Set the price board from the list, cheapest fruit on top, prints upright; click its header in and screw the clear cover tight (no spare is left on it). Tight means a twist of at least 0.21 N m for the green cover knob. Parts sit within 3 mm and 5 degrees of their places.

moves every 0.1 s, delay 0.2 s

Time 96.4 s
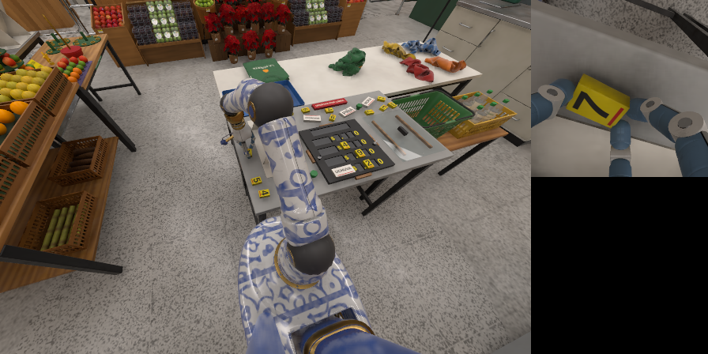C558 R479664393517599504488498599035t500451647i511508649m489508649e504562329

R513468452500506500500
R516468447500510500500
R518470447499513500500
R520471448498516500500
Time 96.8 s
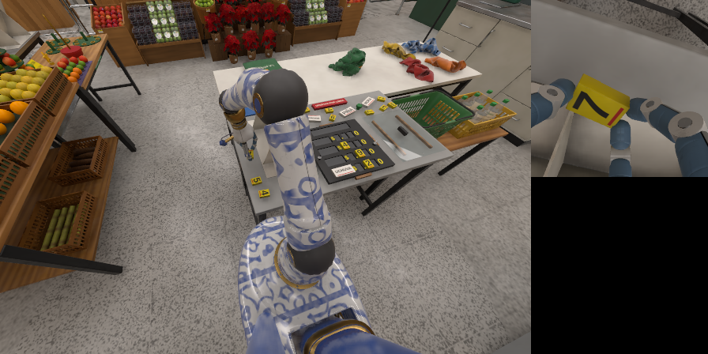C558 R483652379517598504493497600035t500451647i511508649m489508649e509548316

R522471449498519500500
R524471450499522499500
R527471453499525499500
R531472458498529500500
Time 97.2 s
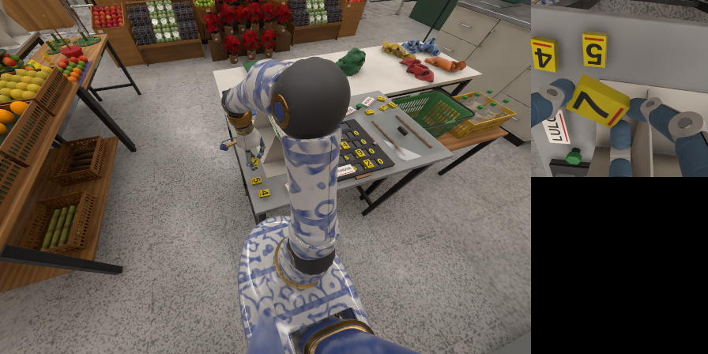C558 R491639357517599501514497599035t500451647i511508649m489508649e517537295

R534473463498534500500
R538476471498537500500
R540479477499539500500
R542484485499541499500
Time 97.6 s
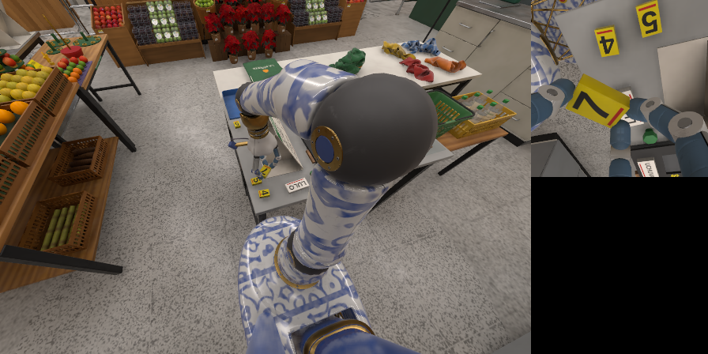C558 R504628339516599494553497585035t500451647i511508649m489508649e526532276

R543489491498542499500
R544494497498542500500
R545499502499542499500
R545504506500541499500
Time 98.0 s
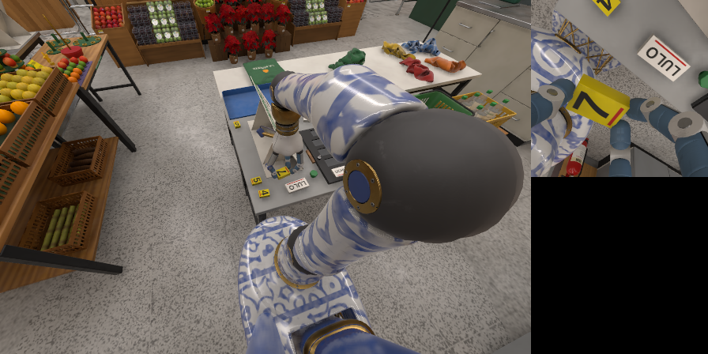C558 R521620332509599485591498542035t500451647i511508649m489508649e531532266

R546508510500540499500
R547513514500539499500
R548517516500537499500
R548519519500535499500
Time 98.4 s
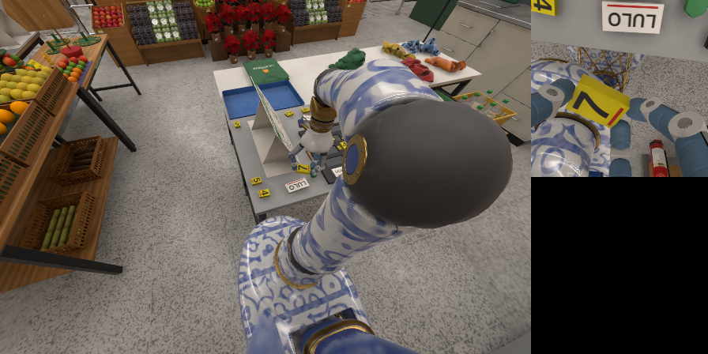C558 R540622335498598482599499483035t500451647i511508649m489508649e531532270

R549521520500533499500
R551523522500531499500
R552524522500528499500
R553525523501524499500e524517543
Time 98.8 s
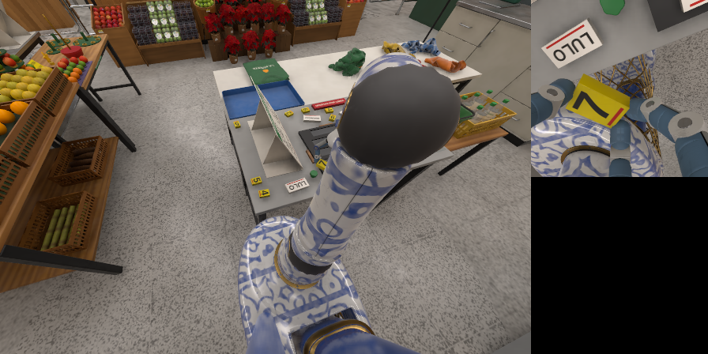C558 R560630342489598484577498436035t500451647i511508649m489508649e534533286

R553526523501521499500
R553527522501518499500
R553527522501515499500
R552528522501511498500
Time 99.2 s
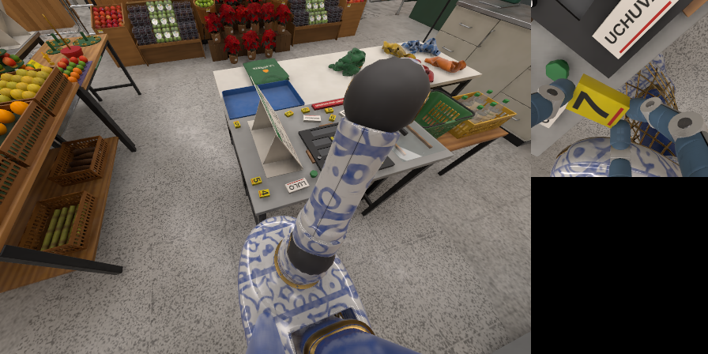C558 R581640352484598488549497413035t500451647i511508649m489508649e543541305

R550529520501507498500
R539528516501503499500
R526525511
R512515506501500499500
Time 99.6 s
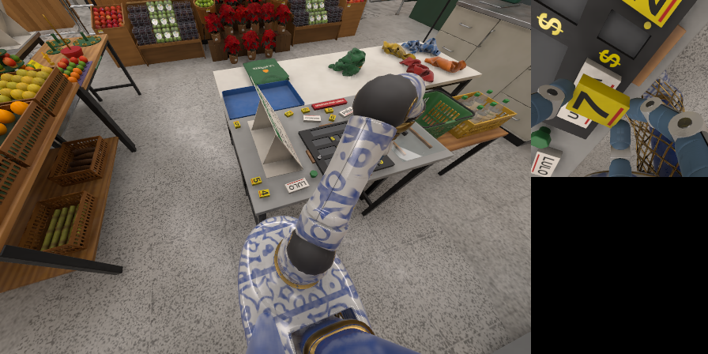C558 R603652361483598491533497406035t500451647i511508649m489508649e556554320

hold
hold
R500500500
hold
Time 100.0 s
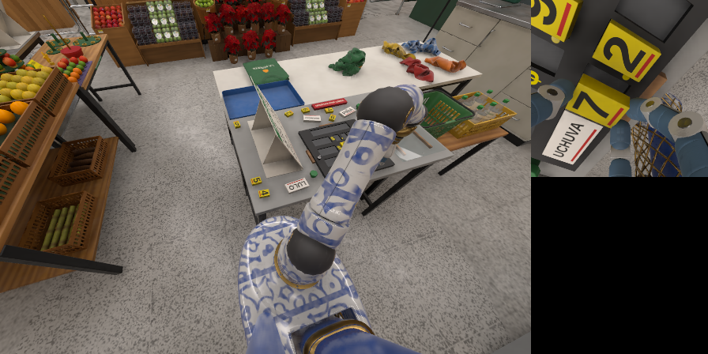C558 R609659364483598491532497405035t500451647i511508649m489508649e562561325

R501502500501500499500
R502505500
R502507500501500500500
R501508501
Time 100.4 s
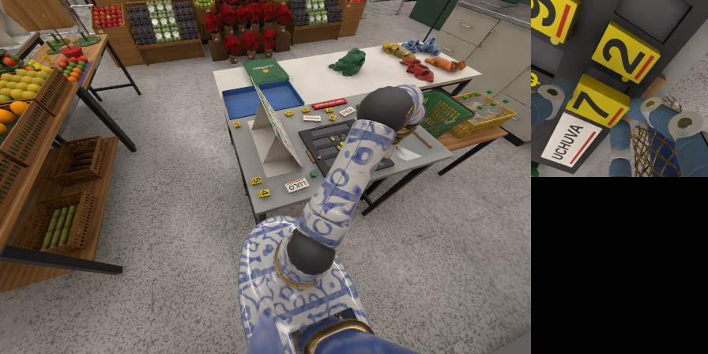C558 R610659365484598492532498405035t500451647i511508649m489508649e562561325

R500507500
R500505500
hold
hold
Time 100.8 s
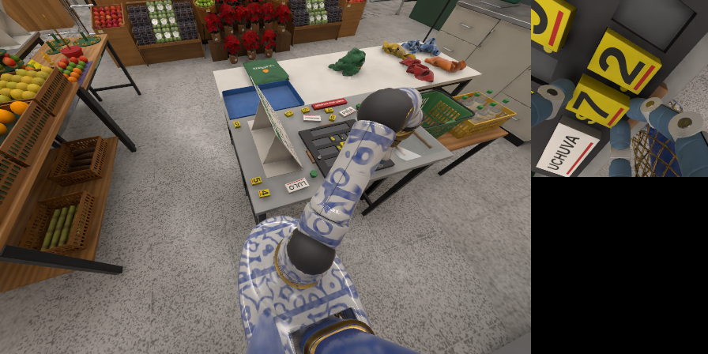C558 R610662365484598493532499405034t500451647i511508649m489508648e563562325

R499497500
R499493500
R500493500
hold
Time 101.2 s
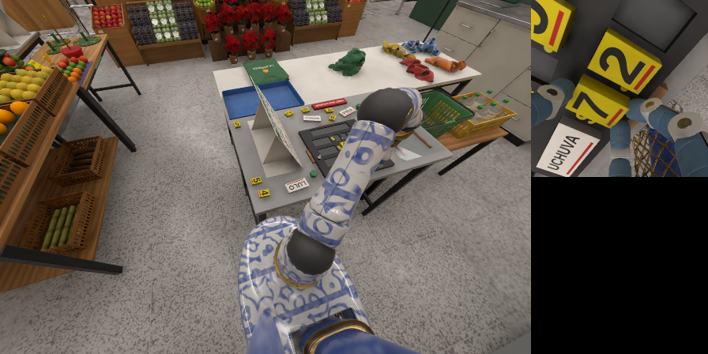C558 R610662365484598493532499405034t500451647i511508649m489507648e562562325

hold
hold
R500501499499499502500
R500502499499498503500
R500503500
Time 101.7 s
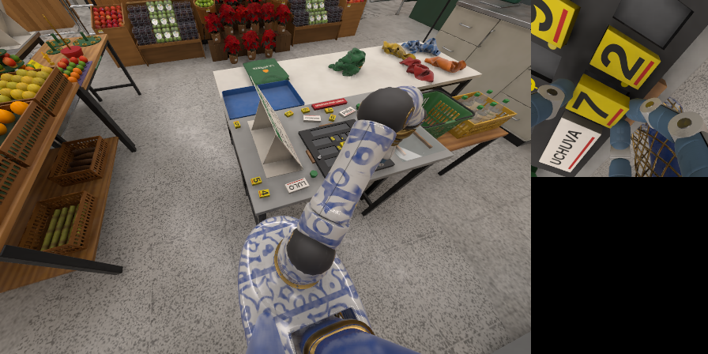C558 R610660365484598493532499405034t500451647i511508649m489507648e562561325

R500504500500499501500
R500504500
R500504500
hold
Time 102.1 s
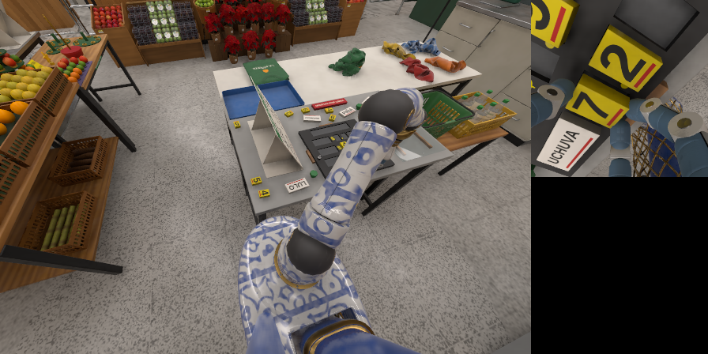C558 R610662365481598492534499406034t500451647i511508649m489507648e564563326

Rt500500499
hold
Rt500501498
Rt500494499i503502500m497502500
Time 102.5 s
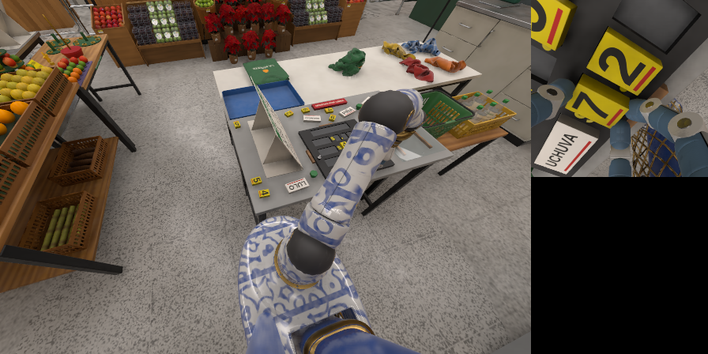C558 R610662365481598492534499406034t500450647i510508648m489507648e564563326

Rt500490500
Rt500491500
Rt500497501i503503501m497502501
Rt500503501i504504501m499501500
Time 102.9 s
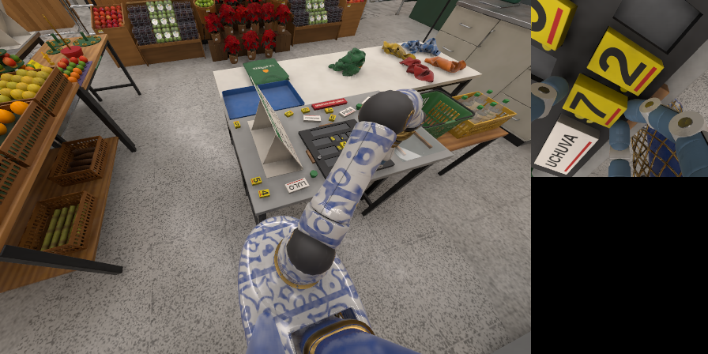C558 R610663365481598492534499406040t500444646i511507647m488507648e564564326

Ri505504502
Rt500503500i506504502
Ri506502502
Ri505501502
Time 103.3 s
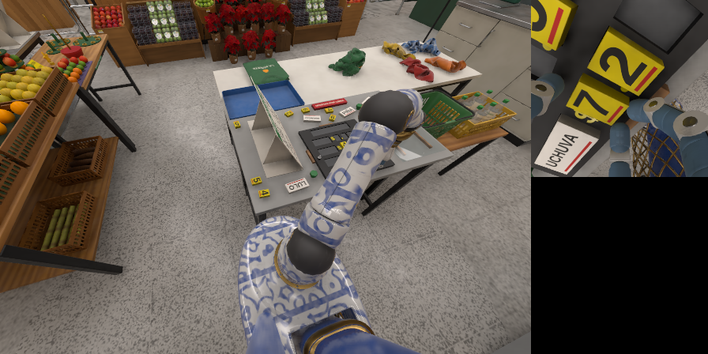C558 R610663365481598492534499406044t500443647i512509647m486509648e564563326

Ri504499502
Ri503497501
Ri502496501
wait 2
R500495501i502500501
R497488500i502502501
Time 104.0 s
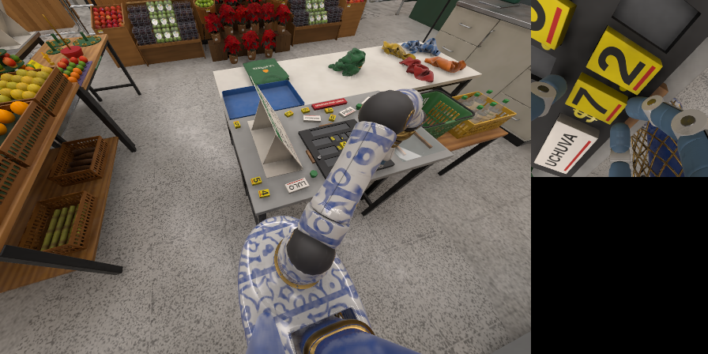C558 R610662364481598492534499406042t500444647i513507648m486509648e564563326

R486482495500497500500i501504501
R473481490500491500500i500503500
R461486487500479499500i501501499m499500499
R455493486500467499500i503500499m498501499
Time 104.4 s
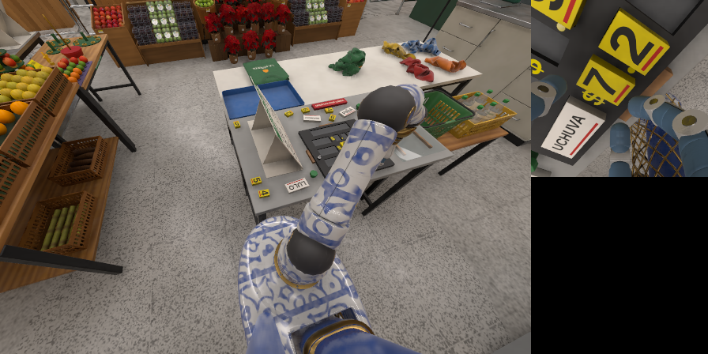C558 R606657363482598491537499407044t500444647i514510649m486509648e561560324

R455497486500460499500
R459499486500458499500i502500499
R462499488501457500500i500500499e482482479
R465500489501457500500e485484478
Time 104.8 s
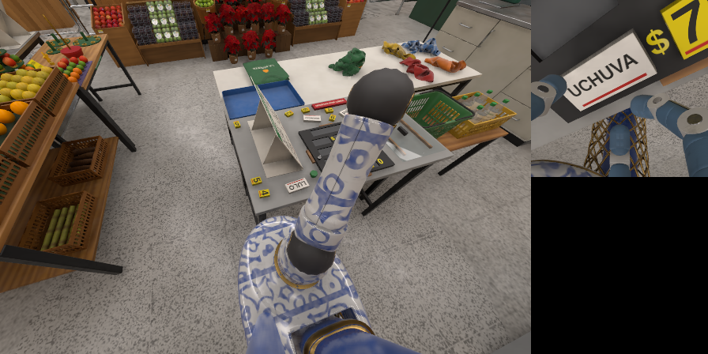C558 R589654357490598485576498435046t500444647i517510648m484510647e550549316

R468500489501457500500
R469500490501457500500
R470500490501456500500
R471501491501456500500
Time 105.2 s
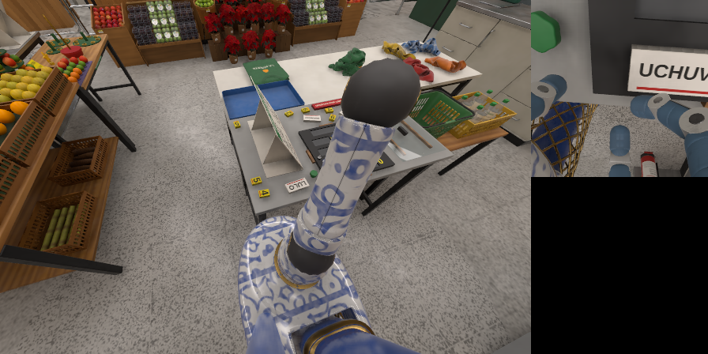C558 R575654351501599484600498493047t500444647i516510647m484510647e543542307

R471501491501457501500
R472501492501457502500
R472500492501457502500
R473501492501457502500
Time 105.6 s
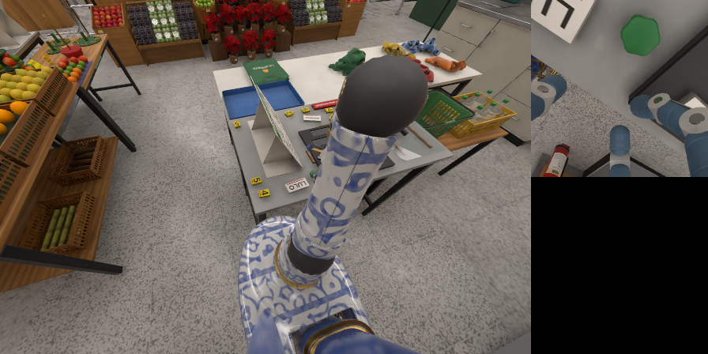C558 R562655347509599490584498555047t500444647i516510647m484510647e537537298

R473501492500457502500
R473501492500457502500
R472501493500457502500
R471501493500457502500
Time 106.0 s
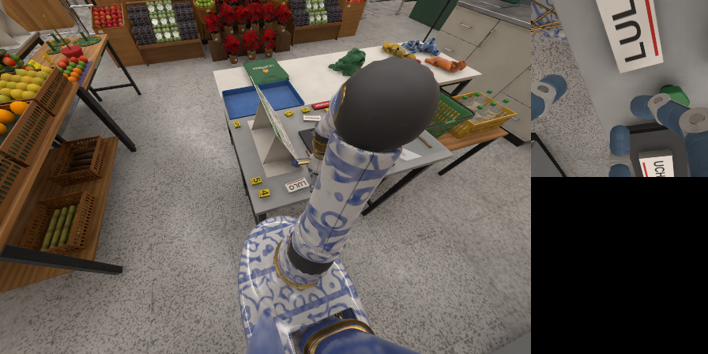C558 R551655344511599498534498594047t500444647i516510647m484510647e534534290

R471501494499457502500
R471501495499456502500
R470502496499456503500
R468502496498457503500
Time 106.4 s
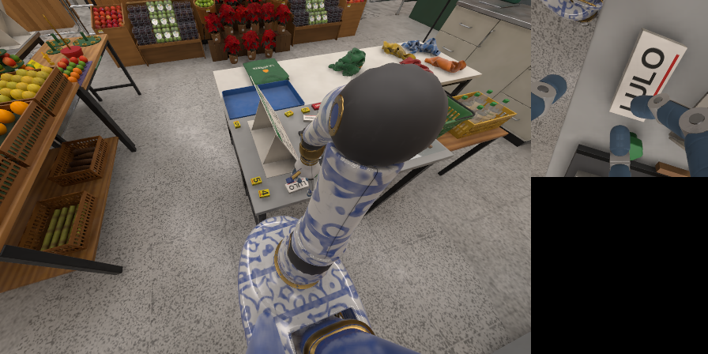C558 R539655341508600504471499596047t500444647i516510647m484510647e531533284

R467501497498457502500
R466501499498457501500
R463501501498457501500
R461501503498458501500
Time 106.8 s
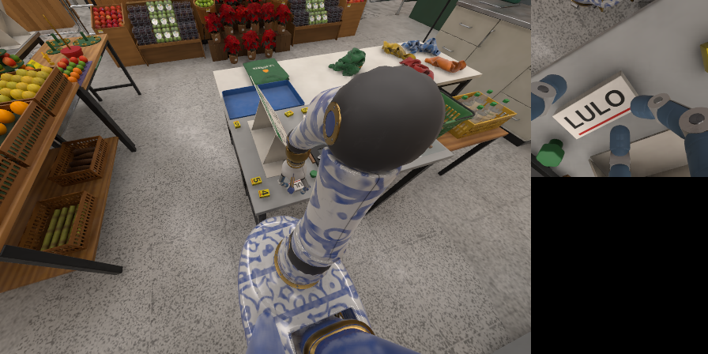C558 R525656340502600505420499560047t500444647i516510647m484510647e529532282

R457501506498459501500
R453501509498461501500
R449502515498465501500e496507531
R447504518498471501500
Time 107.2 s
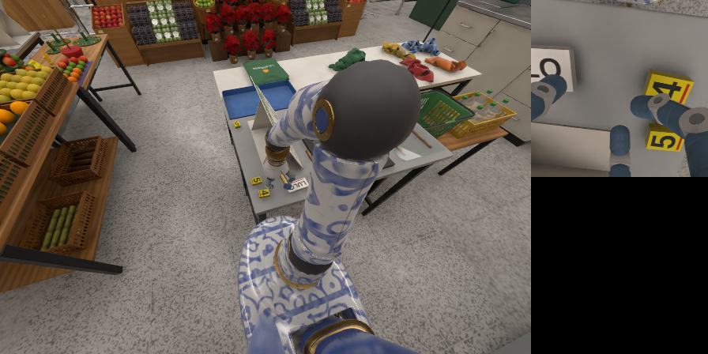C558 R507657341499600502400499502047t500444647i516510647m484510647e527533286

R457509517499483501500
R469513512
R484510507501499501500
hold
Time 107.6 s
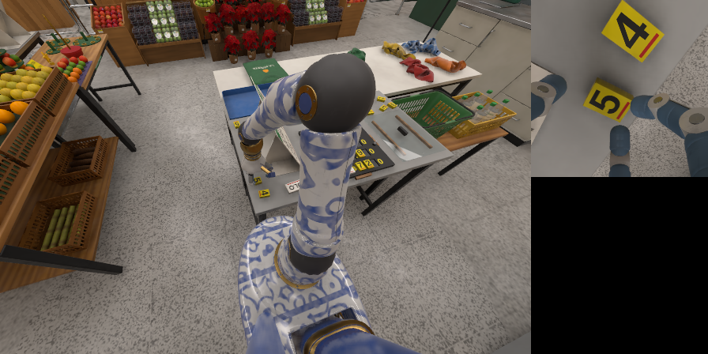C558 R488660347499600499405499468047t500444647i516510647m484510647e524538300

hold
hold
hold
hold
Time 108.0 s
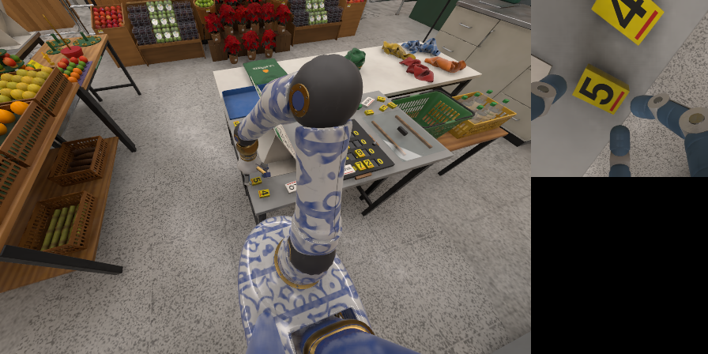C558 R485661348498600500405498468047t500444647i516510647m484510647e522539304

R500502498
R499505497500501499500
R499508497
R500509499
R501508500
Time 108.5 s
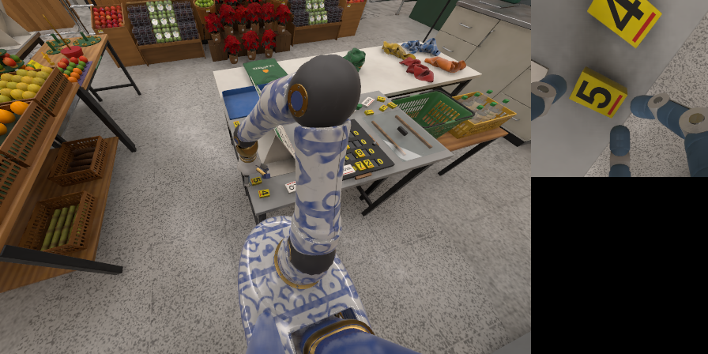C558 R485663347499600500405499468047t500444647i516510647m484510647e522540305

R500507500
hold
hold
hold
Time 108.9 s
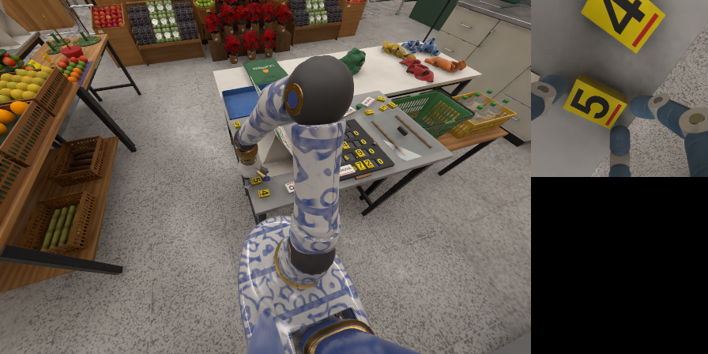C558 R485666347499600500405499469047t500444647i516510647m484510647e521541307

hold
Rt500507500i497498500m503498500
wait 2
Ri497498500m503498500
Rt500503500i497498500m503498500
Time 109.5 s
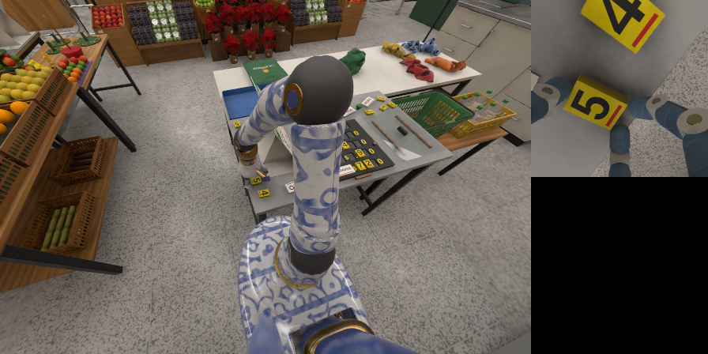C558 R485666347499600500405499469040t500449647i515509647m486509647e521541307

Rt500504499m503497500
Rt500506499i497498500
Ri497497500m503496499
Rt500506500
Ri497496499
